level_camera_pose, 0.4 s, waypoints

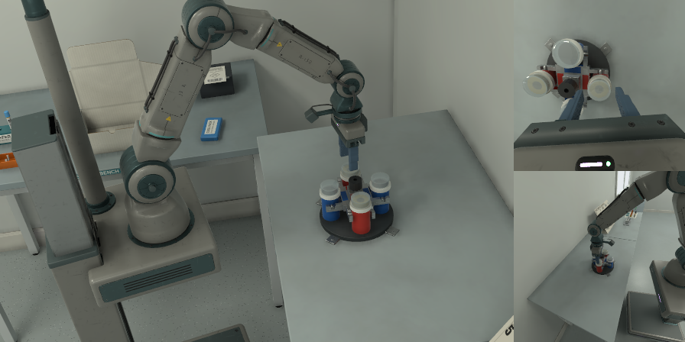R 118 987 1346, 0 100 0, -24 0 97, 55. Base. Camera 1976, -7 60 80, 99 11 0
R530747587500600500476500597055 B500500500

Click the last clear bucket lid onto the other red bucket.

R518726576500600500485500599110
